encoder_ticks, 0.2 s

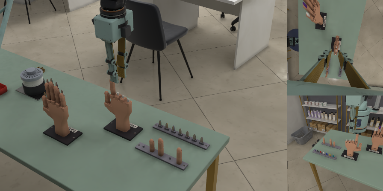R joints -7 32 99 0 49 -83, 792 96 1113, 0 0 -100, 100 0 0, 32. Torso joints 166. Camera -165 -738 1869, 66 50 -56, 58 -81 -3
1967,2409,3171,2052,2610,1104,32,166

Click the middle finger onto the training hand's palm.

2011,2405,3198,2050,2589,1062,32,166
